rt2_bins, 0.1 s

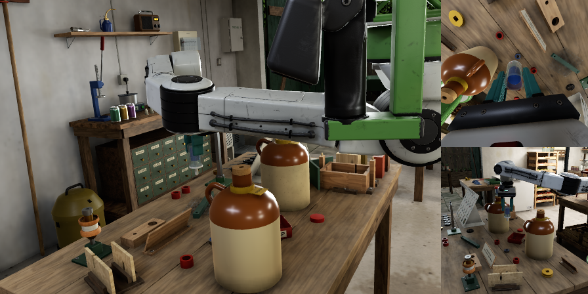R 801 -332 299, 0 0 -100, 66 -75 0, 37. Base. Camera 472 647 551, 24 -94 -24, -97 -23 -8

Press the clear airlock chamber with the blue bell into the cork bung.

0 128 128 128 128 128 128 188 125 128 128
